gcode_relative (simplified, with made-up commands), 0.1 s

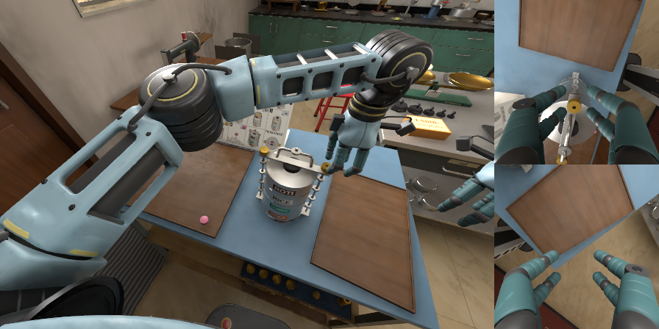R 439 -352 232, 0 0 -100, 74 -67 0, 48, tips 19 -32 131, 19 32 131, -19 33 131, -19 -32 131. L 472 -103 254, 0 0 -100, -100 -6 0, 29, tips 19 22 131, 19 -22 131, -19 -23 131, -19 23 131. Base. Head 16 48. Camera 130 19 581, 64 18 -75, 27 -96 0

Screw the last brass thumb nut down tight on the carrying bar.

T1 G91 G1 X0.0 Y0.0 Z0.0 A0.0 B0.0 C0.0 S48.8
T2 G91 G1 X0.4 Y6.5 Z-0.3 A0.0 B0.0 C11.7 S28.8
